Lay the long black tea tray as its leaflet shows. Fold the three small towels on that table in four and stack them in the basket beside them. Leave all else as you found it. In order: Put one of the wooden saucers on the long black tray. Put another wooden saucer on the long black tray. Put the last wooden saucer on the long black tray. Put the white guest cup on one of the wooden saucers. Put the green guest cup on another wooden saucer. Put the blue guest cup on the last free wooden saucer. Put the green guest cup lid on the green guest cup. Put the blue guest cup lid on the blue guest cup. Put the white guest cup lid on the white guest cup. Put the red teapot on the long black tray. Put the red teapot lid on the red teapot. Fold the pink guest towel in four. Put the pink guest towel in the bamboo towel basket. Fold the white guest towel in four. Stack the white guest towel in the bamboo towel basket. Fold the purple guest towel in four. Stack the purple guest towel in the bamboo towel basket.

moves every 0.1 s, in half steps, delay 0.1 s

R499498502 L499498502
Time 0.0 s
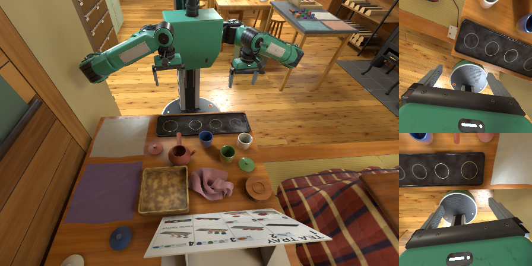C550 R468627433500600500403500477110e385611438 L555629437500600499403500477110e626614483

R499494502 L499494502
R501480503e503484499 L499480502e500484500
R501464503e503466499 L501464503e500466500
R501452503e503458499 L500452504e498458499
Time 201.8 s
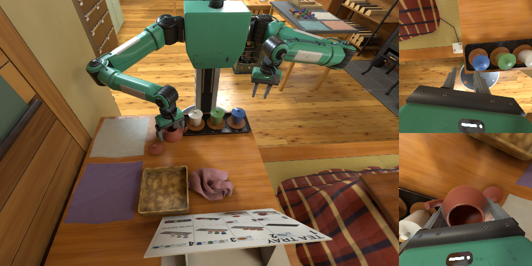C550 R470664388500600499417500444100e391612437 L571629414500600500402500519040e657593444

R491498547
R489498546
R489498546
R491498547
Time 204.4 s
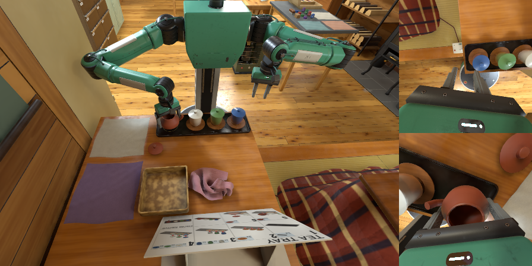C550 R464673414501600500418500443100e380614452 L571629414500600500402500519040e657593444

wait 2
R501498503
R501502503
R502506501
R502506501
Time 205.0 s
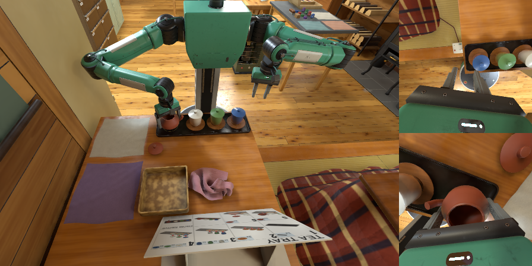C550 R464674414501600500418500443100e380614452 L571629414500600500402500519040e657593444

R501506503
R501508503
R502506501
R502502501
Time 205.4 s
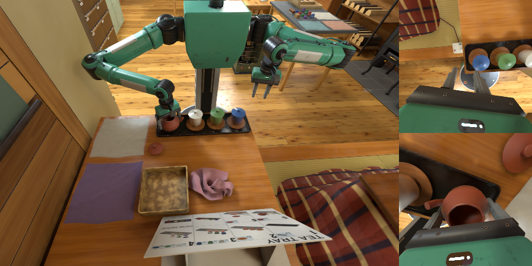C550 R465676414501600500418500443100e380615452 L571629414500600500402500519040e657593444

R501500503
R501500503
R499500502
hold
R501496503
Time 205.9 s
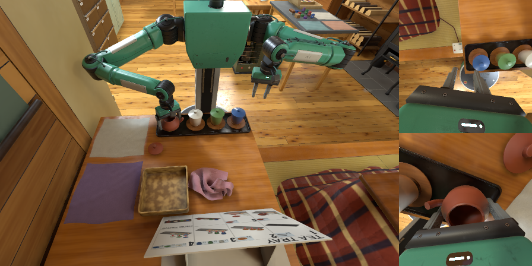C550 R465676415500600500418500443100e380616452 L571629414500600500402500519040e657593444

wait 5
R500498500
R500502500500500500514
hold
hold
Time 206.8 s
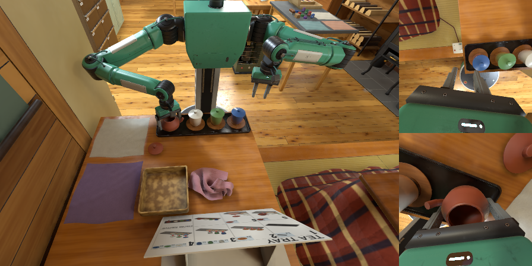C550 R465677414501600500418500443110e380616452 L571628414500600500402500519040e657593444

hold
hold
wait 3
R501492503
R501484503
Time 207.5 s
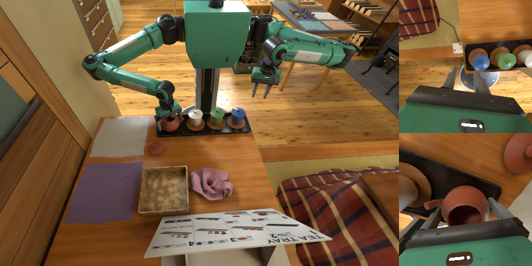C550 R465676414501600500418501443110e380616452 L571629414500600500402500519040e657593444

R499474502
R499466502
R502460501
R502458501
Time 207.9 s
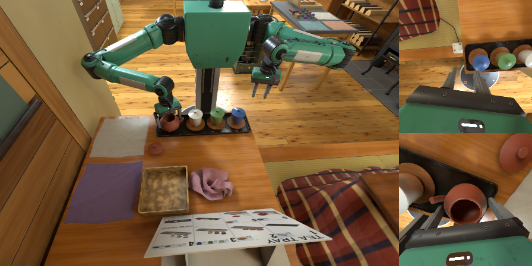C550 R464670414501600500418500443110e380613452 L571629414500600500402500519040e657593444

R501456503
R501456503
R501458503
R502458501
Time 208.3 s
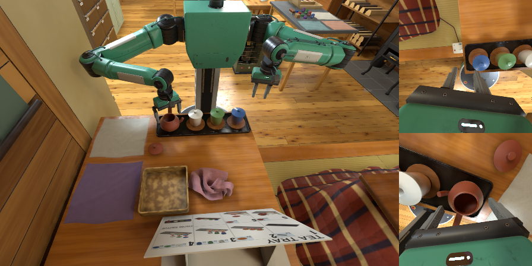C550 R465660414501600500418500443110e380610451 L571629414500600500402500519040e657593444

R500458500
R497458496500502500491
R492464485500508500500
R488470470500514500500
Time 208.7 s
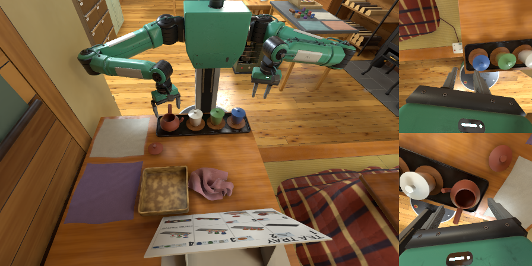C550 R464652413501600500416500446101e380607450 L571629414500600500402500519040e657593444

R482484455502520501492
R475498446500526500500
R474504440500526500492
R472504439499526502500
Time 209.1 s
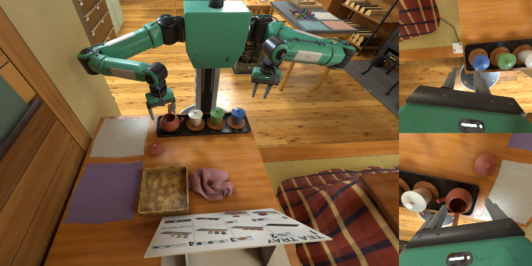C550 R459651401501600501408501461085e381607449 L571629414500600500402500519040e657593444

R474504438499528502492
R475508441499528502500
R478516449498524499492
R482524455498520499500
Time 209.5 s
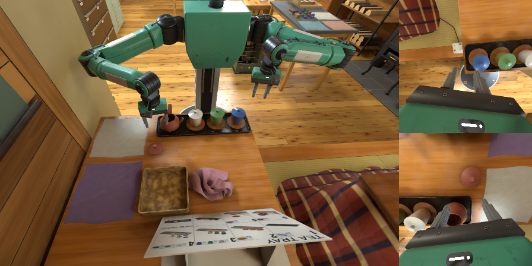C550 R453654388500600501402500480069e383608446 L571629414500600500402500519040e657593444

R486530464499514502492e511506487
R491534473499510502500
R494534479498506499492
R495536482498506499500
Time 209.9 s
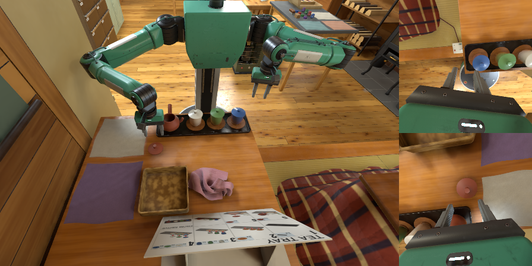C550 R451661381500600501401500489053e384610445 L571629414500600500402500519040e657593444

R496534485499506502492
R495530487499504502500
R498520490498504499495
R500510496
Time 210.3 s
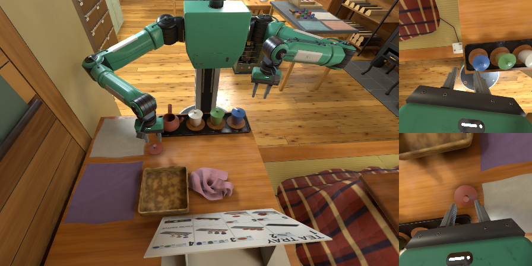C550 R450668378500600500400500493040e386612444 L571629414500600500402500519040e657593444

R500502500500500500500
hold
hold
hold
R501502503
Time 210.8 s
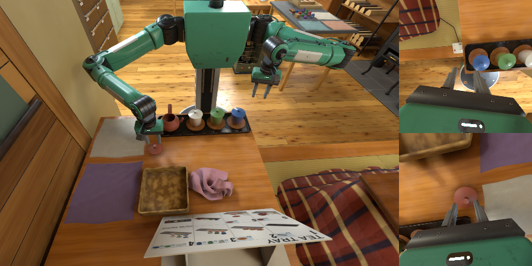C550 R450668377500600500400500493040e386613444 L571629414500600500402500519040e657593444

R501504503500500500497
R501506503
R501508503
R499510502
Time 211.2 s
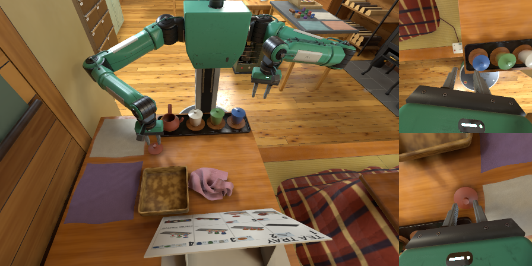C550 R450670378500600500400500493037e386613444 L571629414500600500402500519040e657593444

R499508502500500500496
R499508502
R501508503
R501508503497500501500
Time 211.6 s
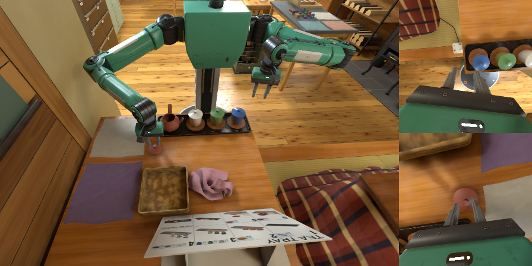C550 R450673378500600501400500493033e386614444 L571629414500600500402500519040e657593444

R501508503497500501497
R499506502
R499504502
R501504503
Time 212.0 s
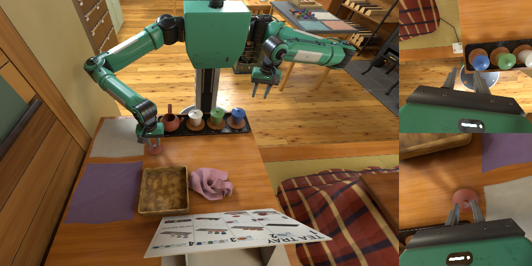C550 R450674378500600500400500493030e386615445 L571629414500600500402500519040e657593444

R501502503
R502502501
R500502500
R499502502
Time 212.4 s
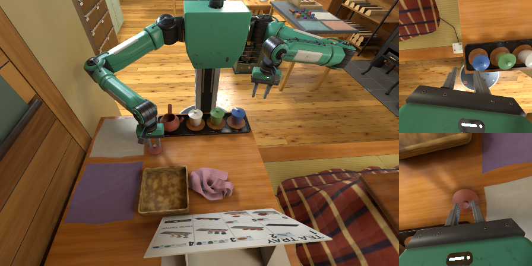C550 R450675378500600500400500493030e386615444 L571629414500600500402500519040e657593444

R501502503
R501502503
hold
hold
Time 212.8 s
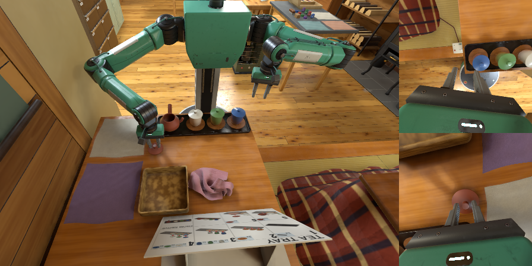C550 R450676378500600500400500493030e386615445 L571629414500600500402500519040e657593444

hold
R502498501500500500493
hold
hold
R499498502500500500493
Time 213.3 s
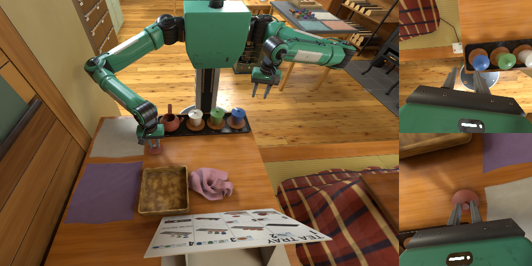C550 R450676378500600500400500493023e386615444 L571629414500600500402500519040e657593444

hold
R501498503500500500493
hold
R501498503500500500493
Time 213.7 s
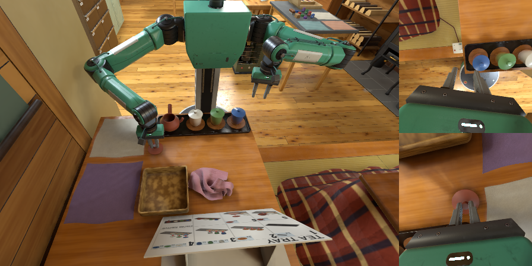C550 R450676378500600500400500493016e386615445 L571629414500600500402500519040e657593444

R499498502500500500504
hold
hold
R502498501
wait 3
R501492503
R501484503
R499470502
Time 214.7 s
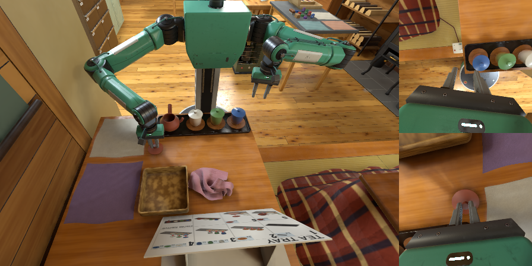C550 R450675378500600500400500493016e386615444 L571629414500600500402500519040e657593444

R501460503
R502454501
R501452503
R501452503
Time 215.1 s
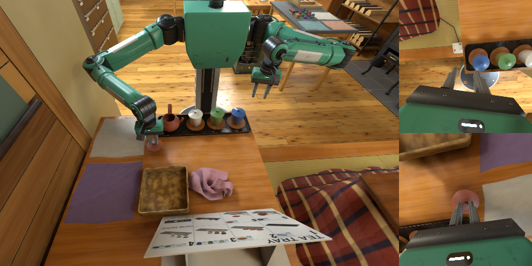C550 R450667378500600500400500493016e385612444 L571629414500600500402500519040e657593444

R501452503
R502454505
R504454511
R507456517
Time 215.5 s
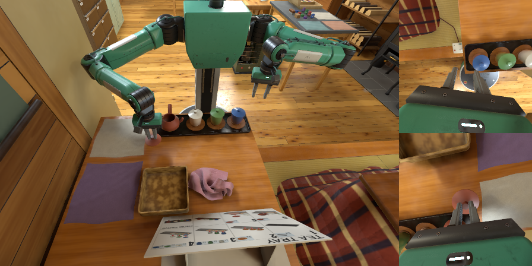C550 R450657378500600500400500493016e385609444 L571629414500600500402500519040e657593444

R510460525
R514466536500494500500
R517472542500488500500
R521478548500486500500
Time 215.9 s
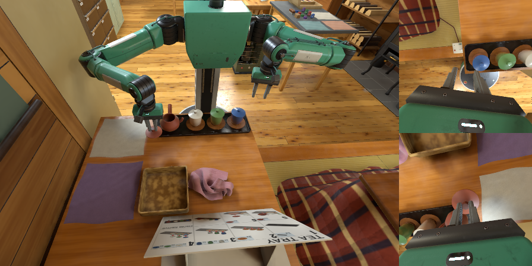C550 R452650384500600499401500490016e383606445 L571629414500600500402500519040e657593444

R521484553502486501500
R521492553502488501500
R523496553501488498500
R523498553501488498500
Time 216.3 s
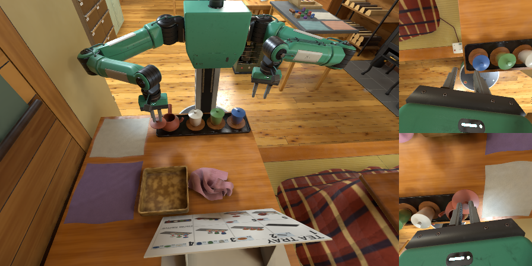C550 R457647395500600500402499480016e381606447 L571629414500600500402500519040e657593444

R523498553500490500500e496494505
R523498553500490500500
R521498553500490500500
R518500549502490501500
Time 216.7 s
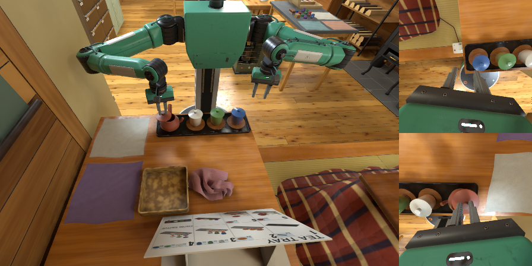C550 R462647407500600499404500472016e380605449 L571629414500600500402500519040e657593444

R516504541502492501500
R512510526
R506512514500498500500
R503510508
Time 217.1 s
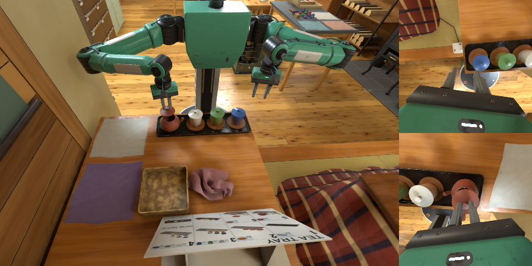C550 R464649414500600500405500468016e380606449 L571629414500600500402500519040e657593444

hold
R501500503
hold
hold
hold
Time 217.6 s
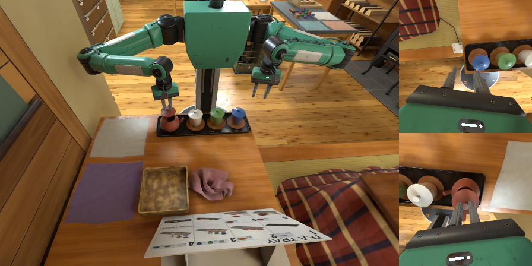C550 R465650415500600500406500467016e380607449 L571629414500600500402500519040e657593444

R502500501
R502504501
R499506502
R499508502
R501510503
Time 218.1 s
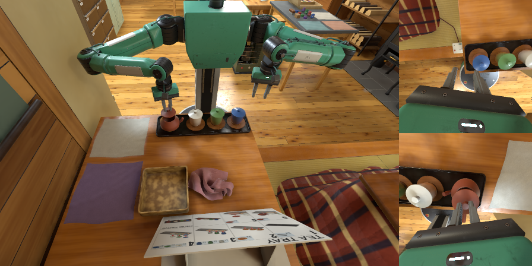C550 R464651415500600500406500467016e380607450 L571629414500600500402500519040e657593444

R501510503
R501508503
R501508503
R500510500
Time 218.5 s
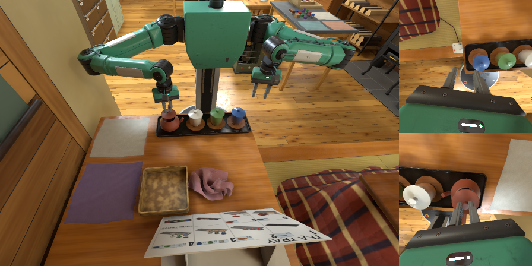C550 R465654415500600500406500467016e380608450 L571629414500600500402500519040e657593444

R500510500
R501510503
R501508503
R501508503
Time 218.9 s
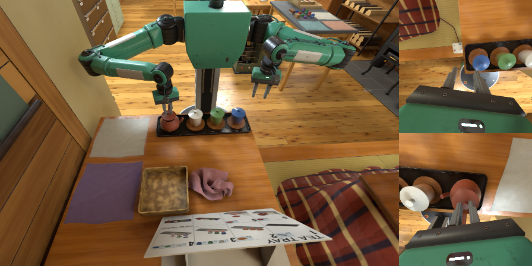C550 R465656415500600500406500467016e380609450 L571629414500600500402500519040e657593444

R501506503
R500504500
R500502500
hold
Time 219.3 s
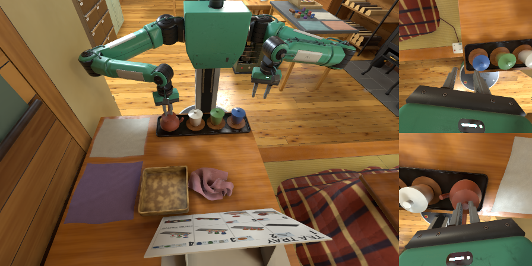C550 R464658414500600500406500467016e380610450 L571629414500600500402500519040e657593444

R501500503
R501502503
hold
R500502500
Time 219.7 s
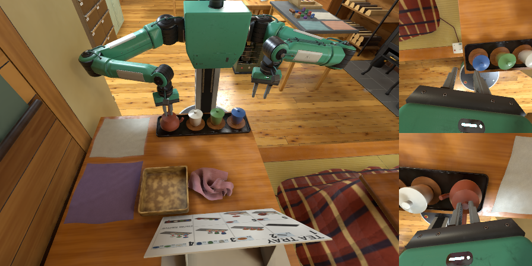C550 R465658415500600500406500467016e380610450 L571629414500600500402500519040e657593444

hold
R501502503
R501502503
hold
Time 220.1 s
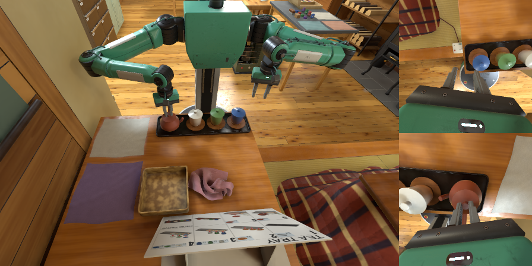C550 R465659415500600500406500467016e380610451 L571628414500600500402500519040e657593444

R501498503
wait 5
R500498500500500500524
hold
hold
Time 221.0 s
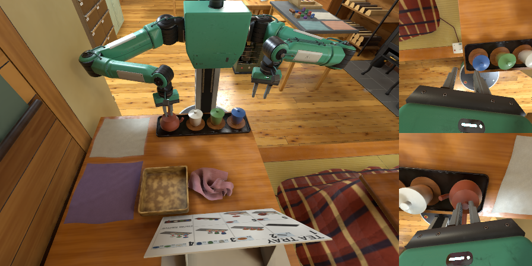C550 R465659414500600500406500467037e380610450 L571629414500600500402500519040e657593444

R501498503
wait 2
R501494503e500492500 L495502493500504500500
R501488503 L486504480500510500500
R499482502 L473510460500518500500
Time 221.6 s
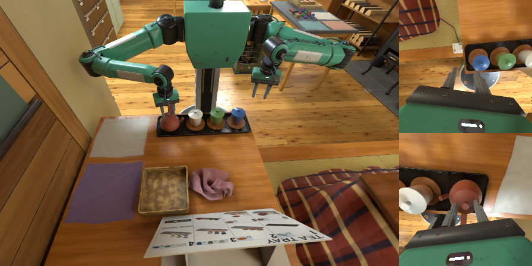C550 R465658415500600500406500467040e380609451 L570629413500600500402500521040e655592442

R499476502 L465516445500524500500
R500468500 L458518435500526500500
R502466501 L455518433499528502503
R503468499 L456518431497530501500
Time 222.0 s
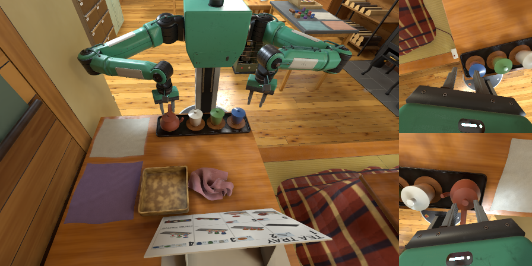C550 R464653414500600500406500467040e380607450 L562633400500600501408500538040e645595434

R502468492 L456518431497530501500
R503470481500498500500 L456518431499528502500
R504476473500496500500 L456518431500528500500
R506482465500494500500 L456518431498530499500e437500469
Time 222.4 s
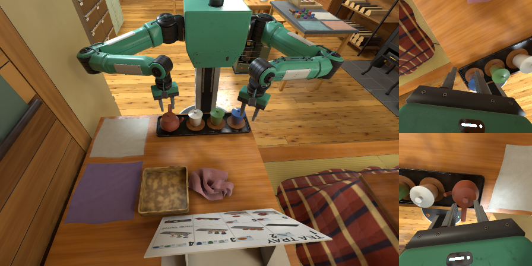C550 R465647411500600500406500466040e382605447 L553637384500600501418499558043e631597426

R504488460500494500500 L456516431497530501500e434494470
R505490458500494500500 L457516430497530501500
R506490456498494499503 L457520432497530501500
R507490454498494499500e518490478 L460524436497528501500
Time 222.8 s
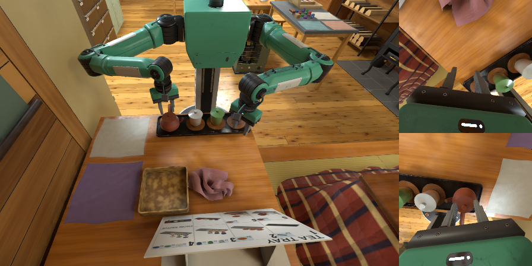C550 R466645402500600501408500462040e385605442 L543641369500600501434500575043e617596420

R506492456500494500500e520494477 L466528443497524501500
R505492458500494500500e523498476 L470530452497518501500
R505494458498494499500 L476530462499514502500
R508492457498494499500 L479530465499512502500
